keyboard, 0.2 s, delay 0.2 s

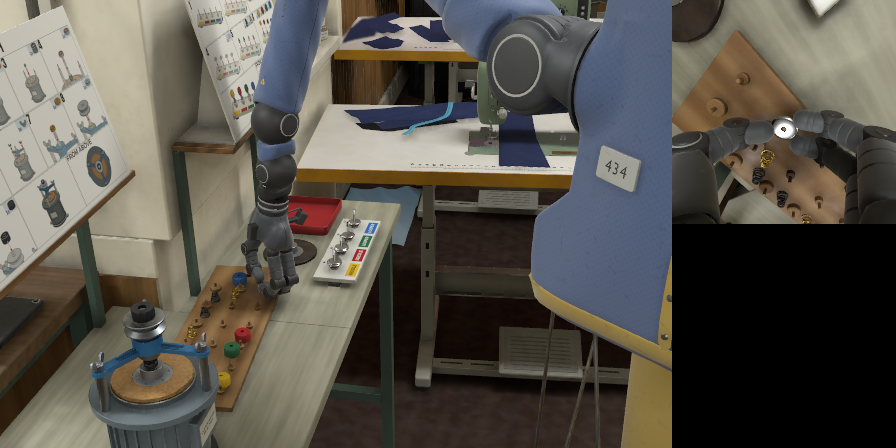R -180 912 1590, -16 99 6, 57 14 -81, 18, tips 0 -22 159, 15 18 160, -15 18 160. Base. Camera 936, -2 44 90, 100 4 0

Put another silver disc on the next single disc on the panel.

> d12 r14 w15 x14
